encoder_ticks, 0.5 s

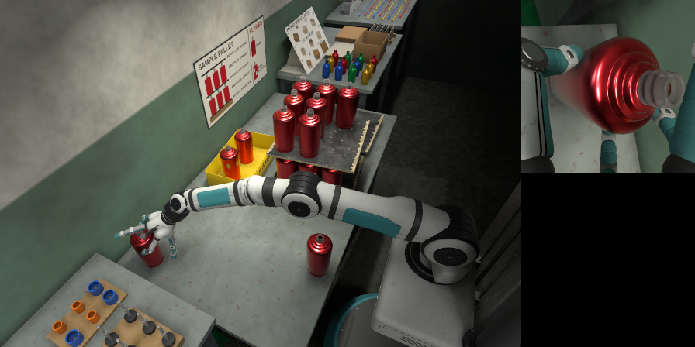R joints -10 75 39 35 27 42, 938 216 120, 60 37 -71, 52 -85 0, 75, tips 0 -50 146, 107 -34 134, 27 37 147, -23 33 146, -107 -35 134. Torso joints 590. Base. Camera 209 583 1040, 38 -62 -69, -88 -46 -8
1939,2900,2497,2447,2358,2526,75,0,-50,146,107,-34,134,27,37,147,-23,33,146,-107,-35,134,590,0,0,2048

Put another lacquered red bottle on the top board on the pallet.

1944,2830,2571,2458,2357,2514,59,0,-17,134,94,-31,142,7,9,133,-5,8,133,-95,-31,142,590,0,0,2048
